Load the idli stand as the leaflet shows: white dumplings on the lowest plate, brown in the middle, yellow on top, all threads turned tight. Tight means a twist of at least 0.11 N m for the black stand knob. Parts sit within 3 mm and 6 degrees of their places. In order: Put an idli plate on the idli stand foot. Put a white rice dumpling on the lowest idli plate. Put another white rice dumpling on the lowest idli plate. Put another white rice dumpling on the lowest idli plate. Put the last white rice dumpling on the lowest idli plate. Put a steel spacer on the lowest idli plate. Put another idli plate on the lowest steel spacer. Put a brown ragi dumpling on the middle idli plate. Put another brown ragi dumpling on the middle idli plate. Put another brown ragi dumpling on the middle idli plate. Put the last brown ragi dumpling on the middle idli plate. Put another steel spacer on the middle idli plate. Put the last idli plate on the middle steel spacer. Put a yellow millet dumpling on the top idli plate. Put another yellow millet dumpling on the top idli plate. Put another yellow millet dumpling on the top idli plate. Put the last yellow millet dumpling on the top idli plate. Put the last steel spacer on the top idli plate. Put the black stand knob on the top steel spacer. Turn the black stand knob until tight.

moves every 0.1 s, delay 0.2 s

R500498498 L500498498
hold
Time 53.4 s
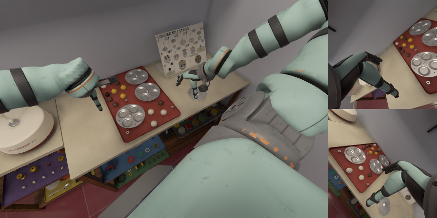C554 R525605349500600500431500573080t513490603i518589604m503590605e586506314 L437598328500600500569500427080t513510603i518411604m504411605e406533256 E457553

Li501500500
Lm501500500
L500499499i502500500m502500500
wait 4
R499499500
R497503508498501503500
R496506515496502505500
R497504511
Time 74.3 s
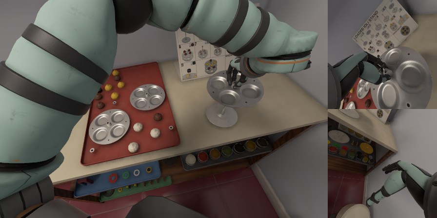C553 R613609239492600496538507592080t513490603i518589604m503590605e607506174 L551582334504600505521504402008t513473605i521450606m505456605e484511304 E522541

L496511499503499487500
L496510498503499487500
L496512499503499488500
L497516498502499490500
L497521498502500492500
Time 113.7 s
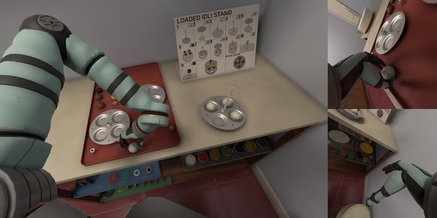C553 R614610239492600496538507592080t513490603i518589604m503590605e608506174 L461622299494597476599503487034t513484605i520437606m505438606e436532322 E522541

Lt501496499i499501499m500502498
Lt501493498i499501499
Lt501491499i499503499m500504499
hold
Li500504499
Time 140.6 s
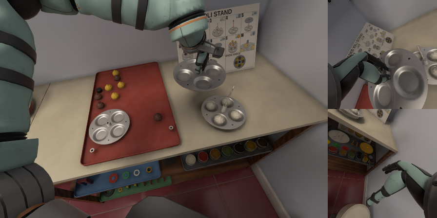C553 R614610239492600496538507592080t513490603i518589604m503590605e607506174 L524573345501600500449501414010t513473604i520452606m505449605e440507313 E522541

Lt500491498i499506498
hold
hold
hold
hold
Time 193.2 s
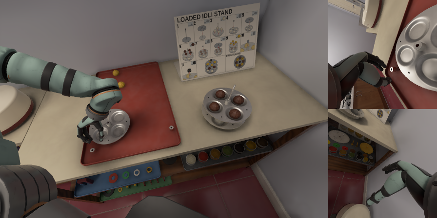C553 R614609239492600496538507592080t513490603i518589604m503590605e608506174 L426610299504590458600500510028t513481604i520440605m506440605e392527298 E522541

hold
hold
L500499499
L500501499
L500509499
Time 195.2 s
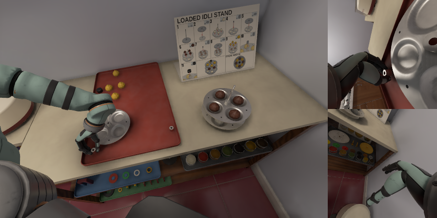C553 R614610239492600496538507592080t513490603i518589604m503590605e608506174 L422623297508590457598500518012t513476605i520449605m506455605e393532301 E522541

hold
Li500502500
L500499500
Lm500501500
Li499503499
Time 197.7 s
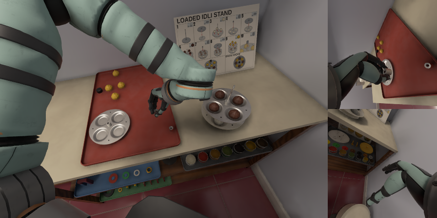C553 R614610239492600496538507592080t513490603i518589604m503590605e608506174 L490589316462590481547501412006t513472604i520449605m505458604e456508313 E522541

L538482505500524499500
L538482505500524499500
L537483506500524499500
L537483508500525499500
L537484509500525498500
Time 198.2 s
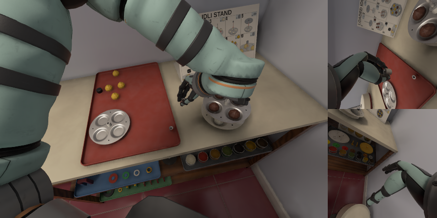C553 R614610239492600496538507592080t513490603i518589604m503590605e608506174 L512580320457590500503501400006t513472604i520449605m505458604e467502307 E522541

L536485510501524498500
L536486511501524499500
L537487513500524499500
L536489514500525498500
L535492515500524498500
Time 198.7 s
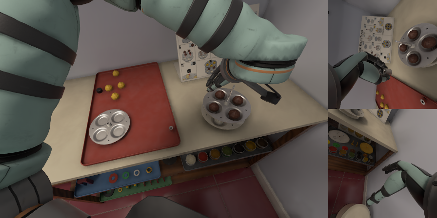C553 R614610239492600496538507592080t513490603i518589604m503590605e608506174 L531573326460590517461501408006t513472604i520449605m505458604e471502305 E522541

L534497516500523499500
L528506514500520499500
L519518511500514498500e504524512
L510519507500508498500e502522511
hold
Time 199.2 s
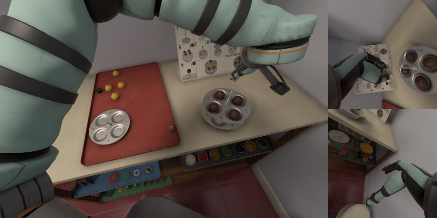C553 R613610239492600496538507592080t513490603i518589604m503590605e607506174 L551574334472591532426501432006t513472604i520449605m505458604e474510308 E522541

L498501500500501499500
hold
hold
hold
hold
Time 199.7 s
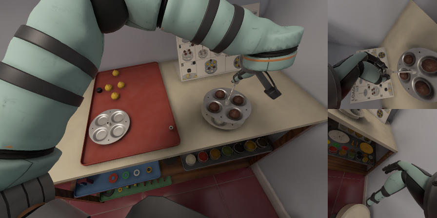C553 R613609239492600496538507592080t513490603i518589604m503590605e607506174 L552577335474591533424502435006t513472604i520449605m505458604e474513310 E522541

L498499501
hold
hold
hold
L498499500499500499500
L498500500498500498500
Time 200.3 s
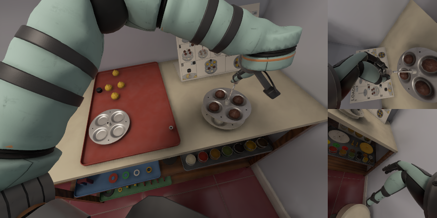C553 R613609239492600496538507592080t513490603i518589604m503590605e607506174 L552577335474591533424502435006t513472604i520449605m505458604e474513310 E522541

L497502500498500498500
L497503500498500499500
L498505499
L499506499
L499506499
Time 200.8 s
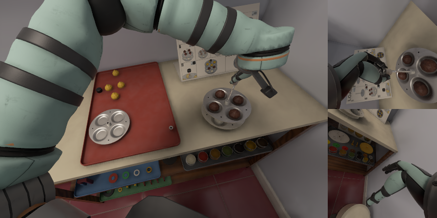C553 R613609239492600496538507592080t513490603i518589604m503590605e607506174 L551579335476592529424501435006t513472604i520449605m505458604e473515311 E522541

L499505499
hold
L498500500
hold
hold
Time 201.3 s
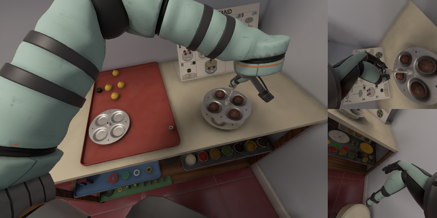C553 R613609239492600496538507592080t513490603i518589604m503590605e607506174 L551582335476592530424501435006t513472604i520449605m505458604e473516312 E522541

hold
hold
L498504500498500498500
L498509500495500495500
L498509501493500493500
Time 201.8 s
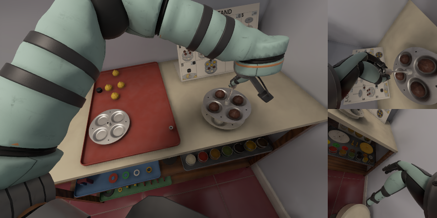C553 R613609239492600496538507592080t513490603i518589604m503590605e607506174 L551583335477593528424501435006t513472604i520449605m505458604e473517312 E522541

L497507501491500492500
L497505501490500491500
L497504501489500491500
L497504501489500491500
L497504502490500490500
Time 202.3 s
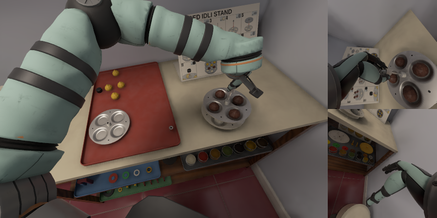C553 R613609239492600496538507592080t513490603i518589604m503590605e607506174 L551588335491599512424501434006t513472604i520449605m505458604e465524318 E522541

L497504502490500490500
L497505501489501491500
L497505501489501491500
L497505501489500491500
L497505502490500491500
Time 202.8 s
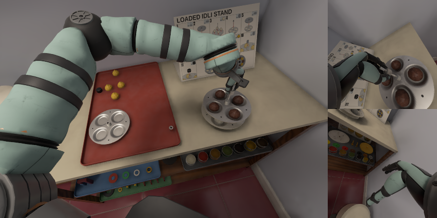C553 R613609239492600496538507592080t513490603i518589604m503590605e607506174 L551591336509599492424501435006t513472604i520449605m505458604e456533322 E522541

L497506501490500490500
L497507501490500490500
L497509501490500492500
L498513501494500495500
L499514500t500496499i500504499
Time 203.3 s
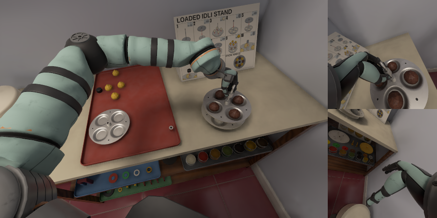C553 R614609239492600496538507592080t513490603i518589604m503590605e607506174 L551595336525593473424501434006t513472604i520449605m505458604e449544324 E522541

L499508498t500499500i500501500
Lt500501500i500498500m500499500
Lt501503500i500498500m500498500
Lt501503500i500497500m500497500
Lt501504500i500497500m500497500
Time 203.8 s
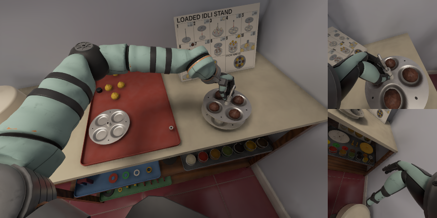C553 R614609238492600496538507592080t513490603i518589604m503590605e607506174 L551599336526592471425501434007t512472604i520448605m505457604e449547324 E522541

Lt500506500i500494500m500492500
Lm500488501
Li500497500m500489501
hold
Lm500497501
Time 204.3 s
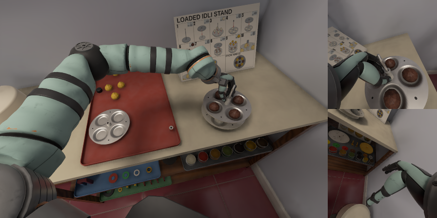C553 R614609239492600496538507592080t513490603i518589604m503590605e607506174 L551599336526592471424501434022t513479604i520442605m505445604e449547324 E522541

hold
hold
Lm500499500
L499498500
hold
L499498499
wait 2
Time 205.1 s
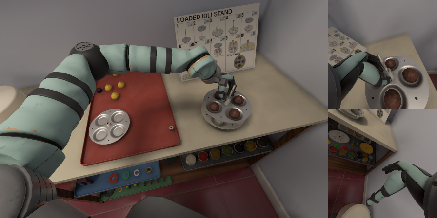C553 R614609239492600496538507592080t513490603i518589604m503590605e607506174 L551599336526592471424501434025t513479604i520442605m505442605e449547324 E522541

hold
hold
L498498499
hold
L499498498
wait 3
L496488503
L493477506t500504500i500497500m500497500
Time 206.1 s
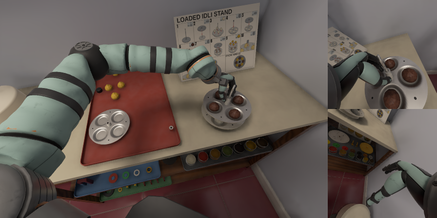C553 R614609239492600496538507592080t513490603i518589604m503590605e607506174 L551599336526592471425501434025t513479604i520442605m505442605e449547324 E522541

L493467507501502501500t500507500i500494500m500494500
L495460505504505502500
L503462494508510504500
L512471481511514506500
L517493470514515507500
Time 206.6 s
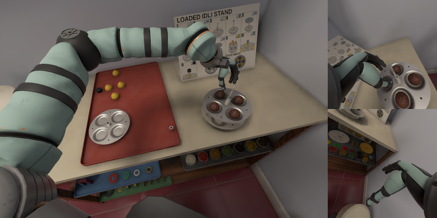C553 R614609238492600496538507592080t513490603i518589604m503590605e608506173 L550582337521595476419503441037t513486604i520436605m505436605e448537323 E522541

L517514464514515506500
L510528469513516504500
L502534477511516503500
L498534487508512501500
L497529493505507500500
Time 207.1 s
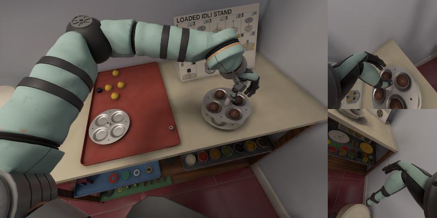C553 R613610239492600496538507592080t513490603i518589604m503590605e607506174 L556591323507600496405505469038t513486604i520436605m505436605e458535322 E522541

L498516497502503500500
L499505498
hold
L498498499
L498499500
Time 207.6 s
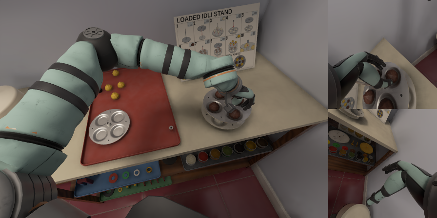C553 R614609239492600496538507592080t513490603i518589604m503590605e607506174 L556599321506600500403506475038t513486604i520436605m505436605e459539322 E522541

L499505500
L499511500
L499511500
L499508500t500498500i500502500m500502500
L498506500t500496500
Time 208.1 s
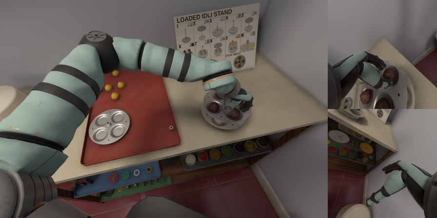C553 R613609239492600496538507592080t513490603i518589604m503590605e607506174 L556604321506600500403506475038t513486604i520436605m505436605e459542322 E522541

L498505499t500498500
Lt500497500
Lt501494500i500503500m500503499
hold
Lt501494499i500504499m500504499
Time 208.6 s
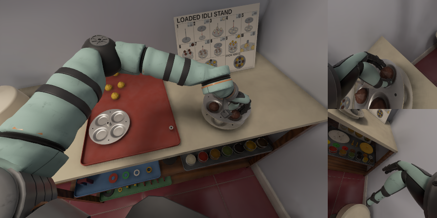C553 R614609239492600496538507592080t513490603i518589604m503590605e607506174 L556606322506600500403506475034t512484604i520437605m505437605e459543322 E522541

Li499505499m500505499
Lt501494499
hold
hold
L499496500
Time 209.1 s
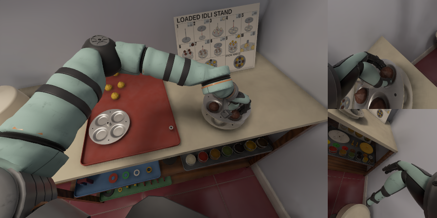C553 R614609239492600496538507592080t513490603i518589604m503590605e607506174 L556606322506600500403506475031t512482604i519439605m505439605e459543322 E522541

L499493500
L498494500
L497497500
L497499500
L498501500i500502500m500502500
Lt500499500i500501500m500501500
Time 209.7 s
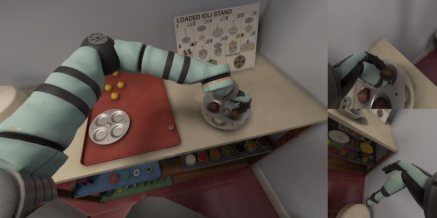C553 R613609239492600496538507592080t513490603i518589604m503590605e607506174 L555605322506600500403506475030t513482604i519439605m505440605e458542322 E522541

Lt500501500i500499500m500499500
L499496499t500502500i500499500m500499500
L499495499t500499500i500500499m500500499
L499494499t500501500i500499500m500499500
L499493499t500503500i500496500m500496500
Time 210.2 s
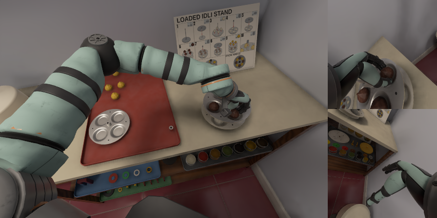C553 R614609239492600496538507592080t513490603i518589604m503590605e607506174 L555605322506600500403506475033t513484604i520438605m505438605e459542322 E522541

Lt500504500
L498497500m500496500
Lt500502500i500498500
L499498499
L499496499t500501500
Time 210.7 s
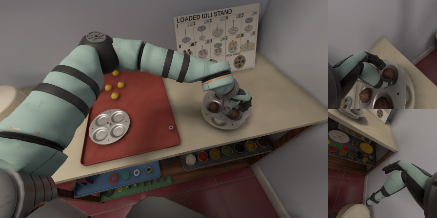C553 R614609239492600496538507592080t513490603i518589604m503590605e607506174 L555603322506600500403506475039t513487604i520435605m505434605e458541322 E522541

L499486499
L497475499500498500500t500497500i500502500m500502500
L487469497500492500500t500495500i500504500m500504500
L478469496500485500500t500495500i500504500m500504500
L471476497500479501500t500496500i500504500m500504500
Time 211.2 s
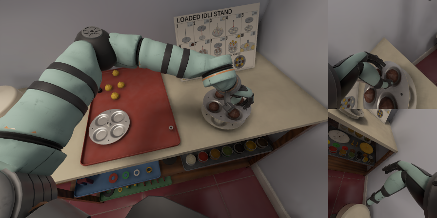C553 R613609239492600496538507592080t513490603i518589604m503590605e607506174 L554596322506600500404506472039t513486604i520435605m505434605e456535322 E522541

L468484497500476501500t500498500i501500500m500501500
L467491498499475501500t501494499i500502500m500502500
L467495499499475501500t500501500i500499500m500499500
L466497500500475501500t500497500i500502500m500502500
L466498501500475501500t500502500m500501500
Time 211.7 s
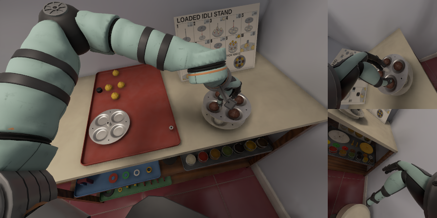C553 R614609239492600496538507592080t513490603i518589604m503590605e607506174 L539587321505600502424505436029t513480604i520439605m505439605e446525321 E522541

L466500502500475501500t500498500i500501500
L466502503499475501500t500502500
L466504505499475501500
L466505506500475502500
L465506507500475502500
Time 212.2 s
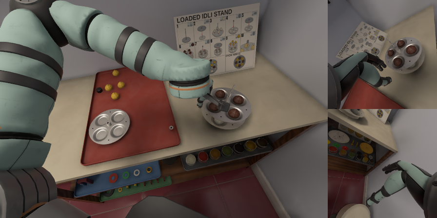C553 R614609239492600496538507592080t513490603i518589604m503590605e607506174 L521587322504600503461504408028t513480604i520440605m505440605e440521319 E522541

L465506508499475501500e490502500
L465507508499475501500e491503500
L464508509499475501500e490504500
L463509509500475501500
L463509508500474501500
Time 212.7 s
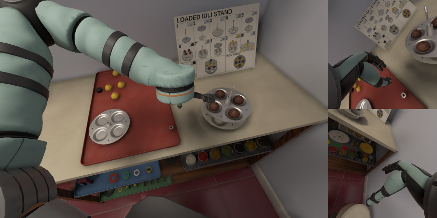C553 R614610239492600496538507592080t513490603i518589604m503590605e608506174 L502591327501600503507503400029t513482604i520440605m505440605e434521319 E522541

L463509507499475501500
L462509507499475500500
L460509506500475500500
L460509504500475501500
L459508501499475501500
